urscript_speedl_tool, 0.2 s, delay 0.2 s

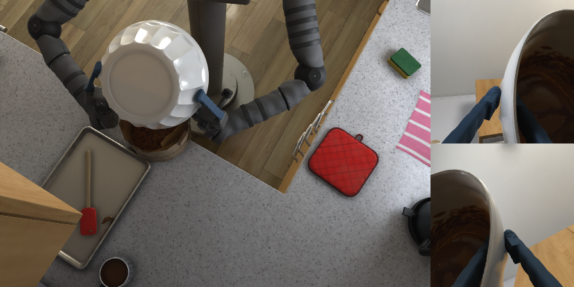R -292 894 444, 24 -95 19, -97 -23 11, 5. L -46 894 372, -24 -97 7, -89 25 39, 6. Camera 2120, 0 97 26, 100 0 0

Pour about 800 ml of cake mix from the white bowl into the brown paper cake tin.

speedl(in_tool([-0.009, -0.001, -0.002, 0.01, -0.05, 0.01]), a=5) # right
rq_move(255) # right
speedl(in_tool([-0.004, -0.002, -0.001, 0.03, -0.07, -0.01]), a=5) # left
rq_move(255) # left
